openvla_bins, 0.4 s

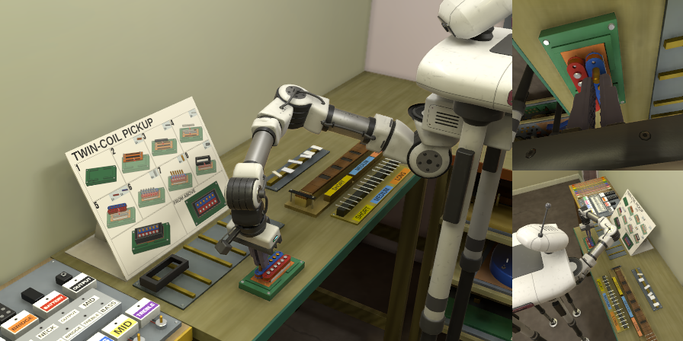R 12 206 1455, 17 71 68, -84 -26 48, 7. Base. Camera 910, 3 -89 -45

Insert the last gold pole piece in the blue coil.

128 135 133 128 128 128 0 128 128 128
